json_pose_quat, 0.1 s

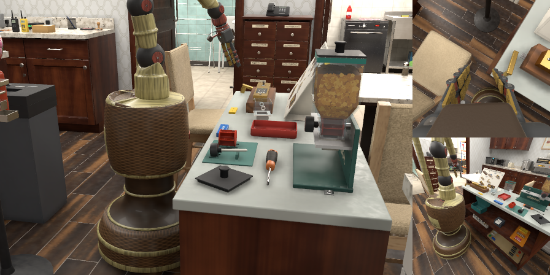R 447 232 901, 37 12 -92, 31 -95 0, 60. Base. Camera 129 -1906 1241, 8 94 -33, 100 -8 0
{"arm": {"position": [0.447, 0.232, 0.901], "rotation": [0.032, -0.968, -0.154, -0.197], "gripper": 0.060}, "base": [0.000, 0.000, 0.000]}

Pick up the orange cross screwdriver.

{"arm": {"position": [0.447, 0.232, 0.928]}}
